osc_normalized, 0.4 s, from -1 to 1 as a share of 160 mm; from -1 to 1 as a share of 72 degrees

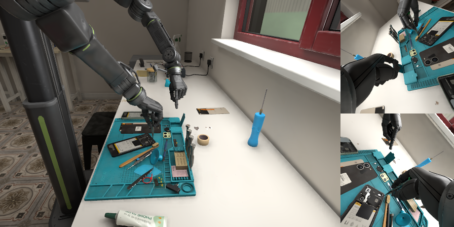R 290 -283 840, 0 0 -100, 99 14 0, 1, tips 11 33 104, 21 47 106, 5 44 105, -8 34 52, -18 34 47. L 421 -119 842, -6 0 -100, -13 99 1, 0, tips 28 -65 79, 24 -89 104, 5 -33 54, -8 -32 49, -18 -31 46. Base. Camera 189 -866 1180, 24 86 -45, 96 -26 2

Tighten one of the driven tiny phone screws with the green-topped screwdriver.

[0.004, -0.001, -0.004, -0.003, 0.002, 0.458, 1.00, 0.000, 0.000, 0.000, 0.000, 0.000, 0.000, 0.000, 0.000, 0.000, 0.000, 0.000, 0.000, 0.000, 0.000, 0.000, 0.000, 0.000, 0.000, 0.000, 0.000, 0.000, 1.00, 0.000, 0.000, 0.000, 0.000, 0.000, 0.000, 0.000, 0.000, 0.000, 0.000, 0.000, 0.000, 0.000, 0.000, 0.000, 0.000, 0.000, 0.000]
